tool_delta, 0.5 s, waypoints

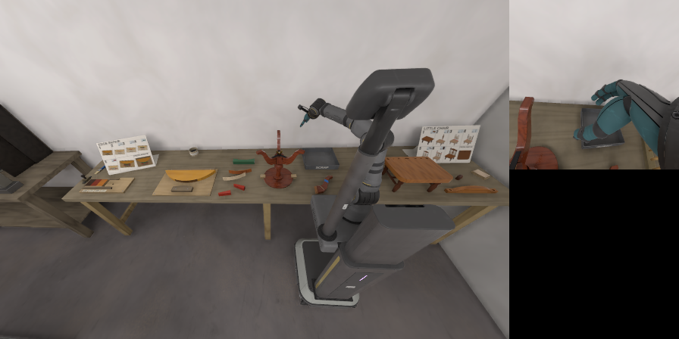R 270 548 962, -37 90 24, 54 0 84, 60, tips 13 2 105, 18 76 105, 4 75 105. Base. Camera 1751, -5 70 72, 100 7 0

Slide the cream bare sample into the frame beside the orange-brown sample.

R501499501500500500499t500500500i500500500m500500500 B500483500
